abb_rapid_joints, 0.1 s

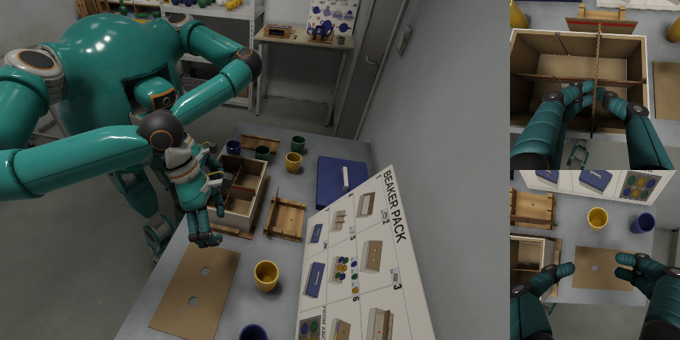R joints 74 62 -50 101 -108 83 -66, 560 -217 184, 37 9 -93, 47 -88 10, 53, tips 0 -36 133, 12 35 134, -12 35 134. L joints 99 14 -88 100 -121 100 39, 421 -51 98, 52 24 -82, 37 -93 -4, 0, tips 0 8 145, 12 -7 147, -12 -7 146. Torso joints 475. Base. Camera 792 -452 645, -39 63 -67, 83 55 3
T_ROB_R: MoveAbsJ [73.9,62.0,-50.2,101.3,-108.3,82.6,-66.1], vmax, fine, tool0;
T_ROB_R: g_MoveTo 53.2;
T_ROB_R: Set_thumb [0.0,-35.7,132.7];
T_ROB_R: Set_index [11.5,34.6,134.2];
T_ROB_R: Set_middle [-11.5,34.6,134.5];
T_ROB_L: MoveAbsJ [98.9,14.2,-88.3,100.4,-121.3,99.5,39.0], vmax, fine, tool0;
T_ROB_L: g_MoveTo 0.0;
T_ROB_L: Set_thumb [0.0,7.9,145.2];
T_ROB_L: Set_index [11.5,-7.4,146.5];
T_ROB_L: Set_middle [-11.5,-7.2,146.5];
Set_torso [474.6];
Set_base [0.0,0.0,0.0];

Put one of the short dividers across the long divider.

T_ROB_R: g_MoveTo 52.9;
T_ROB_R: Set_thumb [0.0,-36.2,132.1];
T_ROB_R: Set_index [11.5,34.2,133.8];
T_ROB_L: MoveAbsJ [97.0,13.1,-90.3,99.0,-123.4,97.9,39.5], vmax, fine, tool0;
T_ROB_L: Set_thumb [0.0,-1.4,140.2];
T_ROB_L: Set_index [11.5,0.6,143.3];
T_ROB_L: Set_middle [-11.5,0.9,143.2];
